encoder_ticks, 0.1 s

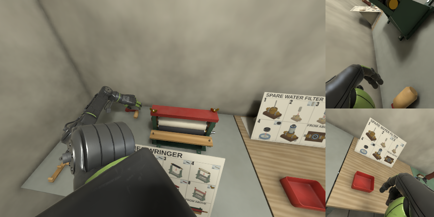R joints 118 84 -104 115 94 -64 8, 434 -337 336, 1 1 -100, 91 42 1, 47, tips 15 4 125, 15 89 125, 7 43 74, -10 40 66, -21 39 60. L joints 151 132 -127 68 98 -73 -104, 263 664 81, 34 20 -92, -77 63 -14, 55, tips 15 -12 125, 23 -82 125, 6 -81 125, -10 -40 66, -21 -39 60. Torso joints 473. Base. Head 53 45. Camera 69 66 663, 42 57 -70, 80 -60 0
3387,2999,868,3358,3118,1321,2139,47,15,4,125,15,89,125,7,43,74,-10,40,66,-21,39,60,3766,3552,603,2823,3167,1222,866,55,15,-12,125,23,-82,125,6,-81,125,-10,-40,66,-21,-39,60,473,0,0,2048,2655,2556

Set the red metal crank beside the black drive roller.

3387,2999,868,3358,3118,1321,2139,47,15,4,125,15,89,125,7,43,74,-10,40,66,-21,39,60,3774,3561,592,2812,3165,1229,849,55,15,-11,125,23,-82,125,6,-82,125,-10,-40,67,-21,-39,59,473,0,0,2048,2654,2556
